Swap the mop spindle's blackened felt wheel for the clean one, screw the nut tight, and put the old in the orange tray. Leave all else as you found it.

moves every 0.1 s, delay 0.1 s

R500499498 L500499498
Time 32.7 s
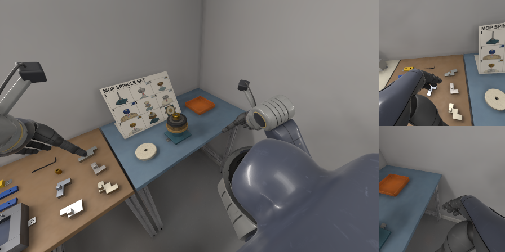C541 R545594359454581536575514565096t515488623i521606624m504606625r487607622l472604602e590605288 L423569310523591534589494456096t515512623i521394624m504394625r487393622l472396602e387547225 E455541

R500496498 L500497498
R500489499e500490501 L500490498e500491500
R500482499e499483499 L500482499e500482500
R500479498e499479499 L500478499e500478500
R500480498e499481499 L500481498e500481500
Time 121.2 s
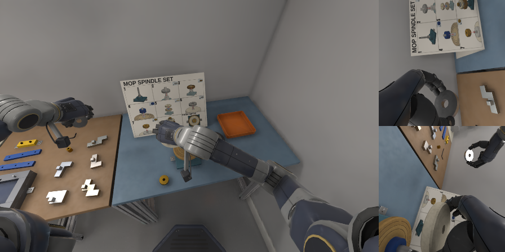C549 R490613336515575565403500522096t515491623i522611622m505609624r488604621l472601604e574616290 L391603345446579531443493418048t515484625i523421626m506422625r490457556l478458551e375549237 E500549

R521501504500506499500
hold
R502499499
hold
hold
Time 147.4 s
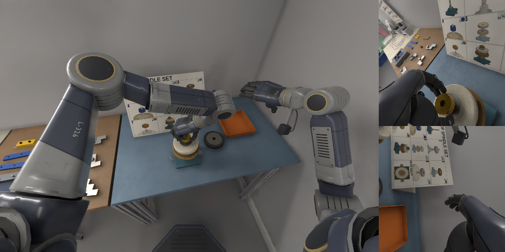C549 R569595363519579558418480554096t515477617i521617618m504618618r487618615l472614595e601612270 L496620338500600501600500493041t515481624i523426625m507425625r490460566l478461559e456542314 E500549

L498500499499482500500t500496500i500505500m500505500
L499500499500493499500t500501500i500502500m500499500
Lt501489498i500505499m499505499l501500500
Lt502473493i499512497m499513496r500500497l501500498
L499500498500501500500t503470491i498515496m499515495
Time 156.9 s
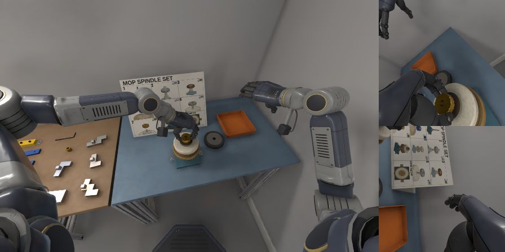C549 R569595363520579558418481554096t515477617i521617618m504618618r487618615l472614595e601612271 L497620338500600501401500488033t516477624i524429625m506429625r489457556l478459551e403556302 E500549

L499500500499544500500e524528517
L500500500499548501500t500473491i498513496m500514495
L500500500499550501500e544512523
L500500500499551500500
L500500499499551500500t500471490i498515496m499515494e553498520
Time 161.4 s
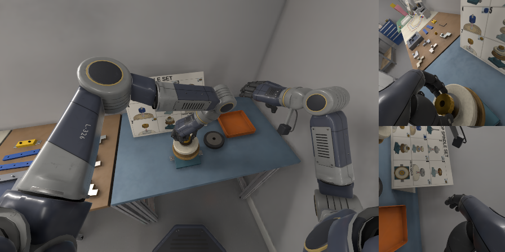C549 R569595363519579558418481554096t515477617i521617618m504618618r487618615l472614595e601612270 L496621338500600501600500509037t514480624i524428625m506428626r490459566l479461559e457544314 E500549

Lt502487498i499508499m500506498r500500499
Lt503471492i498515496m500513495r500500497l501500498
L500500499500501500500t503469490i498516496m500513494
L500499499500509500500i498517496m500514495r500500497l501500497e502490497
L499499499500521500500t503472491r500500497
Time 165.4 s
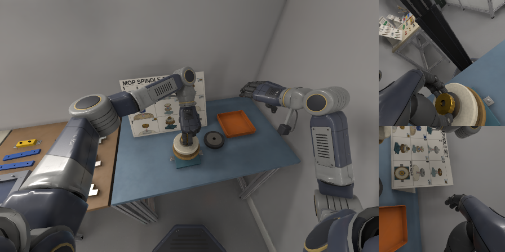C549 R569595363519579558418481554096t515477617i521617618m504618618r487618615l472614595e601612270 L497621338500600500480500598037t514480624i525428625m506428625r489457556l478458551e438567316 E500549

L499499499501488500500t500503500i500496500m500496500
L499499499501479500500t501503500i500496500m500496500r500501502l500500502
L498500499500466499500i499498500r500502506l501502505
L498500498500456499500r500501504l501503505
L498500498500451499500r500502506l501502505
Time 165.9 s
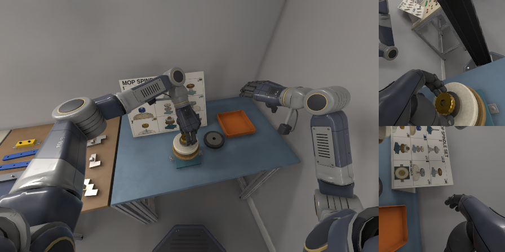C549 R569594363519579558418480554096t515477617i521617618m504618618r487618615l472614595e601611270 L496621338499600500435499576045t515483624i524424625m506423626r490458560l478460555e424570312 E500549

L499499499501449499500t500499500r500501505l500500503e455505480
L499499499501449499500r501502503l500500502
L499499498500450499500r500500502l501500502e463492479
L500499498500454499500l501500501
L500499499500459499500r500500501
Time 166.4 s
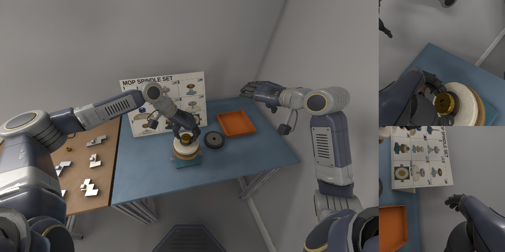C549 R569595363519579558418481554096t515477617i521617618m504618618r487618615l472614595e601612270 L496621338499600500400499493044t515482624i524424625m506423626r490460565l479461559e403568302 E500549

L500499499500462499500
L500500499500464500500
L500500498500465500500e502482502
L500500498500464500500
L500499499500462500500
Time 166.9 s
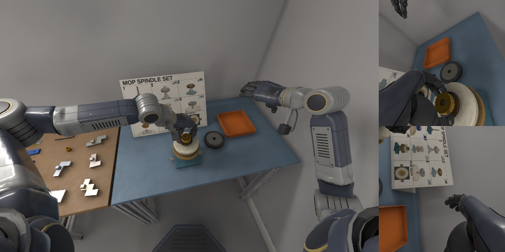C549 R569594363520579558418481554096t515477617i521617618m504618618r487618615l472614595e601611270 L496621338499600499427499431044t515482624i524424625m506423626r490460566l479461559e402559301 E500549

L500499500501461500500
L500499500501457500500
L500499499501452500500e539504523
L500499499500449500500
L500500499500449500500e551506521
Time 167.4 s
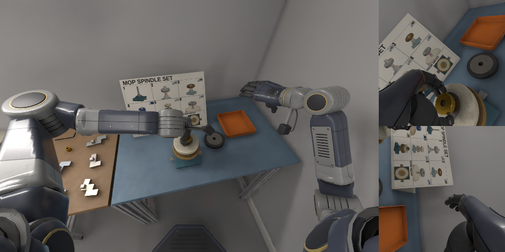C549 R569595363520579558418481554096t515477617i521617618m504618618r487618615l472614595e601612270 L496621338500600500503500400044t515482624i524424625m506423626r490460566l479461559e419561311 E500549

L500500499500449500500
Re499500501 L500500498500449501500e551493512
L499501497499449501500e550474508
Re500500500 L499499498499449501500e546465502
L499499498499449500500e542468498
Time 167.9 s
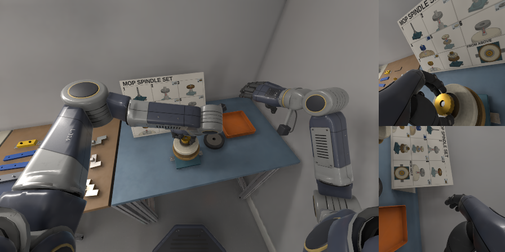C549 R569595363520579558418480554096t515477617i521617618m504618618r487618615l472614595e601612270 L496622338500600500583500445044t515482624i524424625m506423626r490460566l479461559e444554317 E500549

L499498499500450500500t500498500i500503500m500503500e537474495
L499497500500458500500t500495500i500505500m500505500e529478494
L499499499500469499500i500505500m500505500e520486495
L499499499500483499500t500496500i500505500m500505500
Lt500496499i500502499m500502499
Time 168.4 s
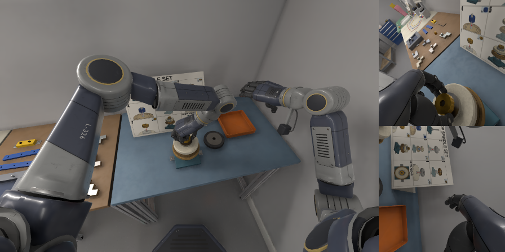C549 R569595363519579558418481554096t515477617i521617618m504618618r487618615l472614595e601611270 L496621338500600501600500509036t515479625i524428626m506427626r490460566l479461559e457543314 E500549

L499500498500499500500t502480495i499510497m500510496r500500498l500500499
Lt504465487i498517495m499517493r500500497l500500497
Lt505459483i497521494m499520492r500500497
L499499499500501500500r500500497l501499497
L499499499500509500500t505460483i497522493m500520492r500500497
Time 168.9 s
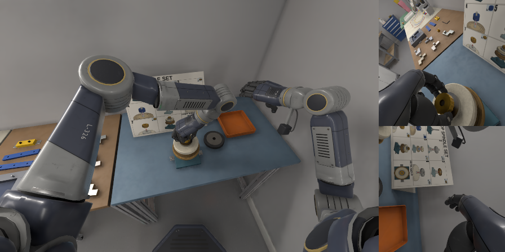C549 R569595363519579558418481554096t515477617i521617618m504618618r487618615l472614595e601611270 L496621338500600500600500510032t515476624i524429625m505429625r490460562l479460556e457544314 E500549

L498499498500520500500t505462485i497521494m500519493r500500497l501499498e497490498
L498499499500533500500t504466487i497520495m501518494r500500497l500500498
L498499499500544500500t502468488i497518495m501516494l500500498
L499499499500549500500t501471490i498516496m501513495r500499497l500500498e479480495
L499500500500550500500t501474492i498514497m500512496l500499498e472488497
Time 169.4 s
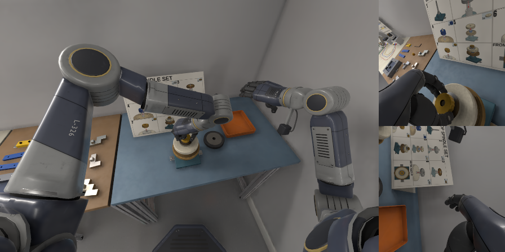C549 R569595363519579558418480554096t515477617i521617618m504618618r487618615l472614595e601612270 L496621338500600500584500446032t516477624i524429625m506429625r490460558l479460553e451536313 E500549

L499499500500550500500t501477493i498513497m500511496
L499500500500550500500t501478494i498512497m500510497r499499499e454505498
L499500500500550500500t500478494l500499499
L499499500500550500500r500498499
L499500499500551500500t501475493i499512497m500511497e449505485
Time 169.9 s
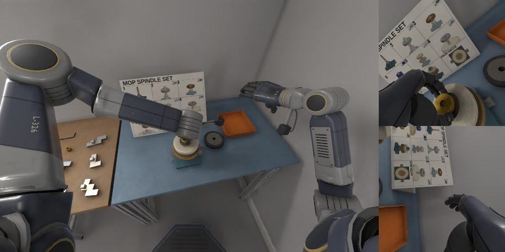C549 R569595363519579558418481554096t515477617i521617618m504618618r487618615l472614595e601612270 L497621338500600500504500400033t516478624i523430625m506430625r490458556l478458551e427536309 E500549

L499500499500550500500t501472492i499513497m500511496
L499500499500543499500t501471491i498514496m500512495
L499500499500534499500i498514496
L499500500500530500500t501473491
L499500500500528500500t501472491i498515496e487505493
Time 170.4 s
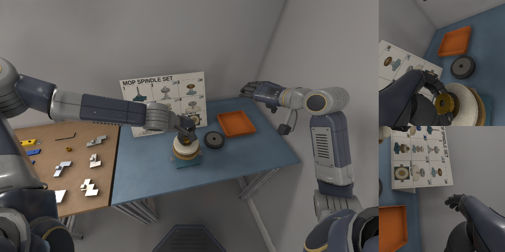C549 R569595363519579558418481554096t515477617i521617618m504618618r487618615l472614595e601612270 L497621338499600500434500425032t516477624i524430625m505430625r490457556l478458551e410537302 E500549

L499500500500527500500t501471490m500513495
L499500500500527500500
L499500500500528500500
L499500500500530500500
L499500500499534500500
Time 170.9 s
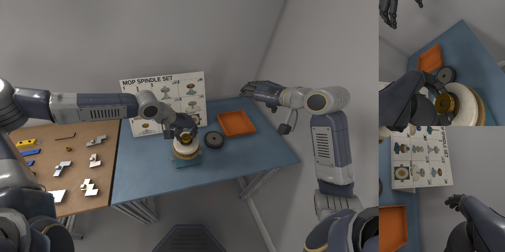C549 R569594363519579558418481554096t515477617i521617618m504618618r487618615l472614595e601612271 L497621338499600501405500469032t516477624i524429625m505430625r490457556l478458551e403550301 E500549

L499500500499538500500t500472491m501513496e507540509
L500500500500543500500
L500500500500548501500e532521520
L500500499499551501500t500474492i498514496m500512496
L500500499499552501500e546505521
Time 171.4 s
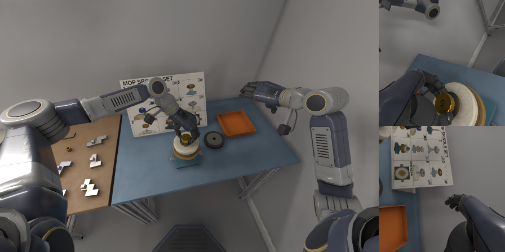C549 R569595363520579558418481554096t515477617i521617618m504618618r487618615l472614595e601612271 L497621338500600501413500549032t516477624i524429625m506429625r490457556l478458551e414566309 E500549

L500500499500552501500
L500500499500550501500t499475493e554497517
L500499498499541501500
L500499498500531501500t499480495i498511498m500510497
L499499499500517501500t500492498i499504499m500504499
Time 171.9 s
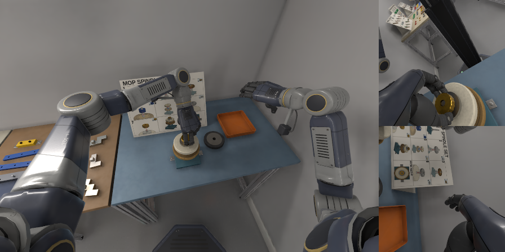C549 R569595363520579558418481554096t515477617i521617618m504618618r487618615l472614595e601612270 L496621338501600500476500597033t515477624i525429625m506429625r490457556l478458551e436565316 E500549

Lt501500500i500499500m500499500
L499500498500499501500t500502500i500498500m500498500
L499500498500496501500t500503500i500497500m500497500
L499500498500489501500t500503500i500496500m500496500e492497499
L499499498500479500500t500504500i500496500r500502503l500501501
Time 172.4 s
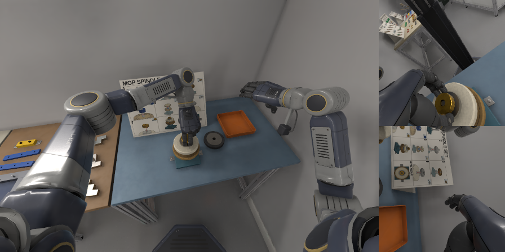C549 R569595363519579558418481554096t515477617i521617618m504618618r487618615l472614595e601612270 L497621338500600500472500596040t516481624i525425625m506425626r490457556l478458551e436564316 E500549

L498499499500466500500i499499500r500502506l501502505
L498499499500456500500t499501500r500502506l500502504e456504487
L498500499501451499500r500500503l501502506
L499500499501449499500r500500502e452499479
L499499498500449499500r500500502l500501504
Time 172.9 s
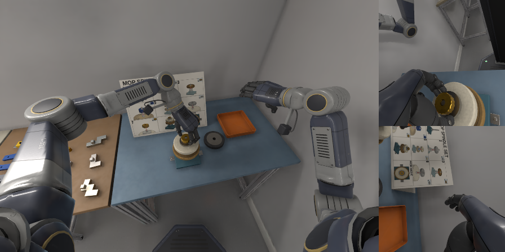C549 R569595363519579558418481554096t515477617i521617618m504618618r487618615l472614595e601612270 L497621338499600501411499546044t515483624i524424625m506423626r490459562l479461557e414565308 E500549

L499499498500450499500l500500502e466484481
L500499499500455499500r500500502e478470485
L500499499501461499500r500500502e490460490
L500500499501465500500e502453494
L500500499500469500500
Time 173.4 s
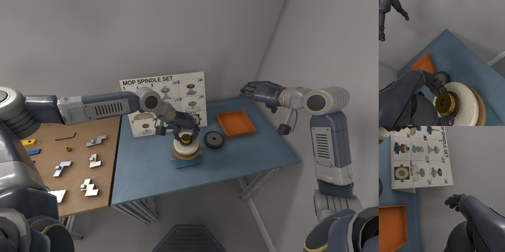C549 R569595363520579558418481554096t515477617i521617618m504618618r487618615l472614595e601612270 L496621338499600500405499467044t515483624i524424625m506423626r491460565l479461559e404547301 E500549

L500499498500472499500e514464498
L500499498500473499500e510481500
L500500498500472500500e503502504
L499500499500468500500e504518509
L500499500501464499500
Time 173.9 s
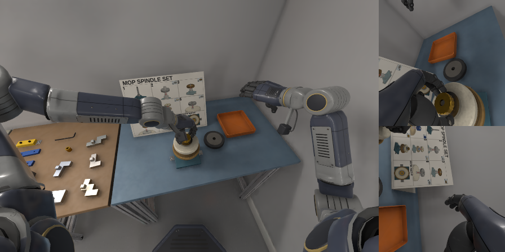C549 R569595363519579558418481554096t515477617i521617618m504618618r487618615l472614595e601612270 L496621338499600499436499423044t515483624i524424625m506423626r491460566l479461559e408541302 E500549

L500499500501460499500
L500499500500455500500e534504519
L501499499500451500500
L500499499501449500500e549506520
L500500499500448501500
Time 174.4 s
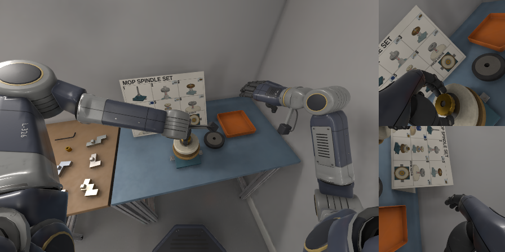C549 R569594363519579558418481554096t515477617i521617618m504618618r487618615l472614595e601611270 L497621338501600501516500401044t515483624i524424625m506423626r491460566l479461559e426545312 E500549

L499500499499449501500e547512513
L499500498499449500500
L499500498499449501500e543500504
L498501497499449501500e545481498
L499498498500450500500e538483496
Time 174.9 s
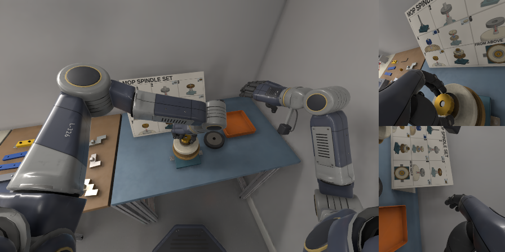C549 R569595363520579558418481554096t515477617i521617618m504618618r487618615l472614595e601612270 L496622338500600500590500457044t515483624i524424625m506423626r491460566l479461559e449545315 E500549

L500498498500456500500t500492500i500508500m500509500e528492496
L500499499500466500500t500495500i500502500m500503499e520495496
L499499500500478500500t501482496i499508498m500509497r500500498l500500498
Lt503469490i498514496m499515494r500500497
L499499498500498499500t505460483i498520494m499521492l501500497
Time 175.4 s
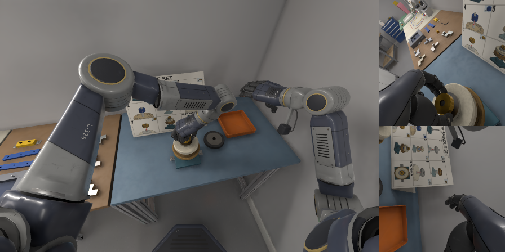C549 R569595363519579558418481554096t515477617i521617618m504618618r487618615l472614595e601611270 L496621338499600500599500510033t515476624i524429625m506427625r491460564l479461558e458543314 E500549

Lr499500497
L498499498t505460483i497521494m500522492r499500497l501499497
L498499498500506500500i497521494
L498499498500516500500r500499497l500500498e499493499
L499499499500528500500l500500498
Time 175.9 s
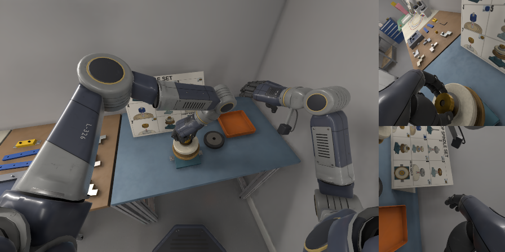C549 R569595363519579558418481554096t515477617i521617618m504618618r487618615l472614595e601612270 L496621338500600500600500499032t516476624i524430625m507428625r490459560l479460554e457542314 E500549

L499499499500540500500t503462483i497519494m498520492r500499497l500500498e489485497
L499499499500548500500t503463485i497518495l500499498
L498500499500550501500m499519493r500499498
L498500499500549501500t502464486l500499499e465494498
L498500500500549500500r500499499l500499499e455504499
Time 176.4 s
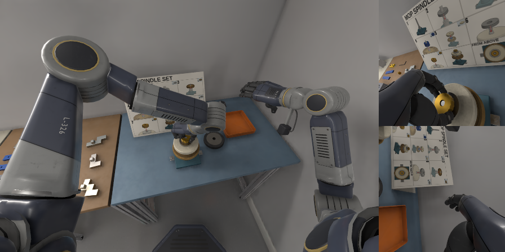C549 R569595363519579559418480554096t515477617i521617618m504618618r487618615l472614595e601612271 L496621338499600500564500423032t517476624i523429625m505429625r490458557l478459552e445535312 E500549

L498500500500550499500t501465486r500499499l500499499
L498500500500550500500
L498500500500549500500e448507488
L499500500500549500500
L498500500501545499500t500465486i499517495m500517493e459501482
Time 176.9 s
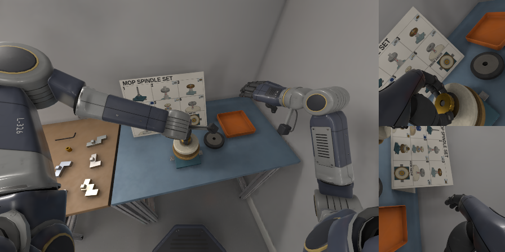C549 R569595363519579558418480554096t515477617i521617618m504618618r487618615l472614595e601612270 L497621338499600500475499403032t517476624i523430625m505429625r490457556l478458551e419537307 E500549

L498500500500538499500
L499500500499532500500
L499500500500529500500e481511493
L499500501500528499500
L498500501500528499500
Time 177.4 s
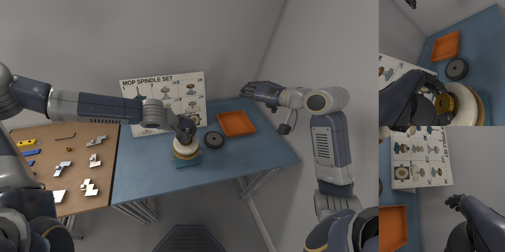C549 R569595363519579558418480554096t515477617i521617618m504618618r487618615l472614595e601612270 L497621338499600500423499436032t515476624i524430625m506428625r490457556l478458551e407539301 E500549

L499500501500528500500e484538500
L499500501500529500500
L499500501500532500500
L499500500500532500500
L500500500500529500500
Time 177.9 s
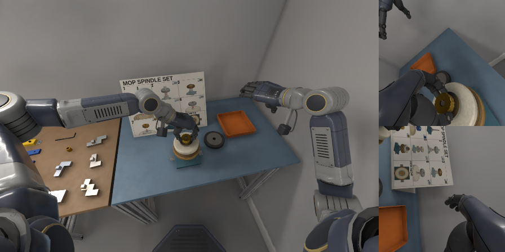C549 R569595363519579558418481554096t515477617i521617618m504618618r487618615l472614595e601612270 L497622338500600501401500488032t516476624i524430625m506429625r490457556l478458551e403559302 E500549

L500500500499525500500
L500500499499523500500t499464486m500517494
L500500499500522500500e516509510
L500500499500522500500t496463485i498519495m500517494
L500500499500521501500
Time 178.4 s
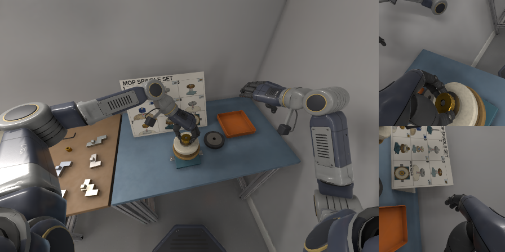C549 R569595363520579558418481554096t515477617i521617618m504618618r487618615l472614595e601612270 L497621338500600500405500530032t520476624i524429625m505430625r490457556l478458551e409566306 E500549

L500500498500521501500
L500500498500520500500t493464485e519501510
L500500498500518500500
L499500499500513500500t490465486i498518495m501515495
L500499500
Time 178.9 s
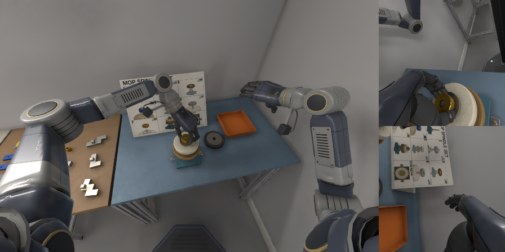C549 R569594363520579558418481554096t515477617i521617618m504618618r487618615l472614595e601612270 L496621338500600500419500558030t522475624i524431625m504430625r490457556l478458551e417567310 E500549

Lt488467486i498516495
hold
Lt490469488i498514496m501515494
Lt494485497i499506499m501507498
L501500500501500500500t500501500i499500500m500501500
L501500500501499500500t500502500i500498500m500499500
L500500500500498500500t499502500i500497500m500497500
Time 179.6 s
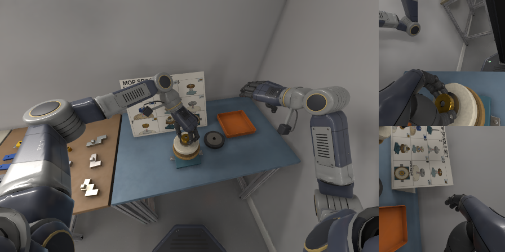C549 R569595363520579558418481554096t515477617i521617618m504618618r487618615l472614595e601612271 L497621338500600500419500558034t523478624i525429625m504429625r490457556l478458551e417567310 E500549

L500500500500497500500t498503500i500496500m500496500
Lt496509500i499491500m500491500r500501502l500501502
L499492499500499500500t494518500i499484500m501484500r500501503l500501503
L499481499500499501500t494519500i499483500m501484500r500500505l501503504e499488500
L495473499502497501500t496512500i500489500m502489500r500500505l501501505e494482498
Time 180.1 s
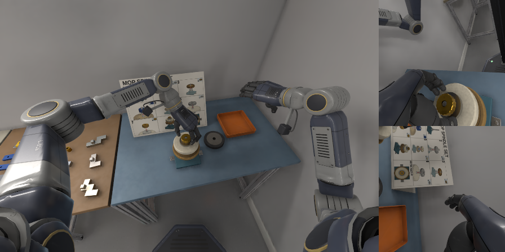C549 R569595363519579558418481554096t515477617i521617618m504618618r487618615l472614595e601612270 L496617338500600500417500556067t517495625i524412625m505413626r490458559l478460554e416565309 E500549

L488469499504493500500t498504500i500496500r500501503e484483493
L476474500508486501500t499500500r500500502l500500503e470481483
L464484501512479502500r500500502e456482471
L457490501515475502500l500500502e452482462
Ri500501500m500501500r500501499l500502499 L455491502516474501500r500500502e457480458
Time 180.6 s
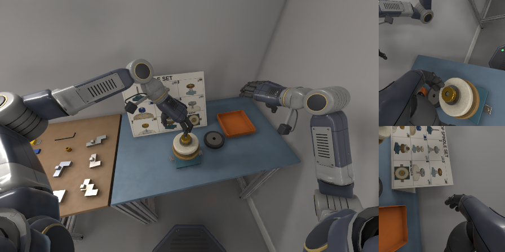C549 R569595363519579559418481554096t515477617i521617618m504618618r487618615l472614595e601612270 L482606340494598518404490527076t515499624i524408625m506408626r490459564l478461558e398555297 E500549

R495506498500500499500t500498499i500502499m500502499r500502499l499502498 L456493502516473502500e463480456
R488515498500501498500r500502499 L457493502516473502500r500501501e469488457
R479526497499501497500i500501499 L457493502515474502500r500501501e474499460
R471535497499502496500t500499499 L457493503515474502500e478507463
R466540497499502495500t500500499 L458493504516474502500
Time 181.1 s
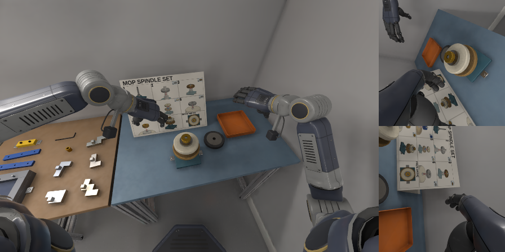C549 R561606362524579557418485556096t515475616i521619616m504620617r487620614l471616593e595618268 L457602342476589538405486473075t515499624i524408625m506408626r490459565l478461559e381551274 E500549

R465542496499502494500 L458493504516474502500r500500501
R466542495499502495500 L464494503514477502500
R466542495499502495500 L473495502510482502500
R467542496498502495500 L484497501506489502500
R468541497498502495500 L493498501
